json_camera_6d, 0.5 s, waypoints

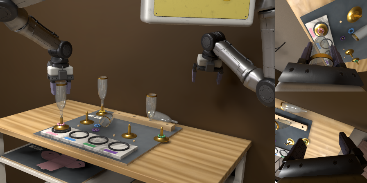R 292 -53 1392, -6 86 51, 99 9 -4, 94. L -318 -2 1351, -4 97 24, 89 -7 44, 48. Base. Camera 1379, 3 -97 -23
{"right": {"position": [0.292, -0.053, 1.392], "rotation": [0.080, -0.503, 0.860, 0.995, 0.093, -0.039], "gripper": 0.094}, "left": {"position": [-0.318, -0.002, 1.351], "rotation": [-0.448, -0.232, 0.863, 0.893, -0.071, 0.444], "gripper": 0.048}, "base": [0.000, 0.000, 0.000]}

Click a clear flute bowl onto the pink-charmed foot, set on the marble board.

{"right": {"position": [0.293, -0.054, 1.391], "rotation": [0.080, -0.504, 0.860, 0.995, 0.093, -0.039], "gripper": 0.094}, "left": {"position": [-0.319, 0.006, 1.353], "rotation": [-0.449, -0.232, 0.863, 0.893, -0.070, 0.445], "gripper": 0.039}, "base": [0.000, 0.000, 0.000]}
